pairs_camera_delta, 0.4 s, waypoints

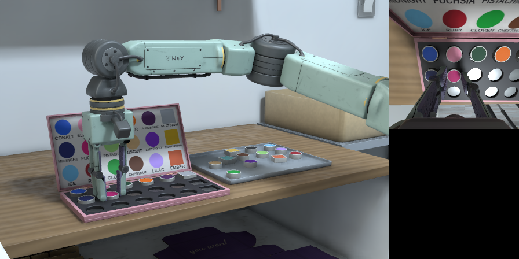R -161 111 1028, 1 98 20, 87 -11 48, 30. Base. Camera 345, -1 -98 -20

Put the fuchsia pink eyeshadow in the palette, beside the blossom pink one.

position x=+0 y=+0 z=+0 rotation rx=+0.0 ry=+0.1 rz=+0.0 grip=+15 | base forward=+0 left=+0 turn_left=+0.0
